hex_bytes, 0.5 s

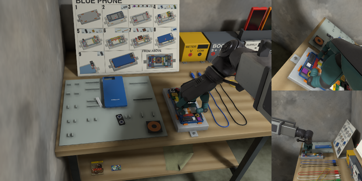R 208 551 538, 2 100 -9, -98 1 -18, 16, tips 17 23 104, 17 72 106, 7 36 86, -9 31 78, -18 32 70. Base. Camera 588, 4 65 76, 100 -6 0

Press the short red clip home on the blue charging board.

7BF73082C9A474981ED3B800800800800800800800800800800800800800800800800800800
